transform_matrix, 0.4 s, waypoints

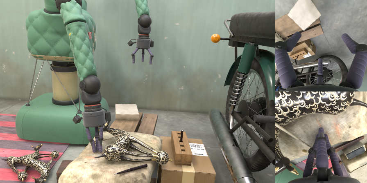R 365 -649 251, 16 -19 -97, 6 -98 20, 15. L 494 -33 492, 0 0 -100, 0 100 0, 102. Camera 546 -1418 706, -5 96 -27, 100 7 5
right matrix: 0.985 0.063 0.159 0.365 0.093 -0.977 -0.191 -0.649 0.143 0.203 -0.969 0.251; gripper: 0.015
left matrix: -1.000 0.000 -0.002 0.494 0.000 1.000 0.002 -0.033 0.002 0.002 -1.000 0.492; gripper: 0.102

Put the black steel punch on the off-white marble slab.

right matrix: 0.988 0.072 0.138 0.324 0.096 -0.979 -0.177 -0.615 0.123 0.188 -0.974 0.235; gripper: 0.014
left matrix: -1.000 0.000 -0.001 0.493 0.000 1.000 0.001 -0.033 0.001 0.001 -1.000 0.492
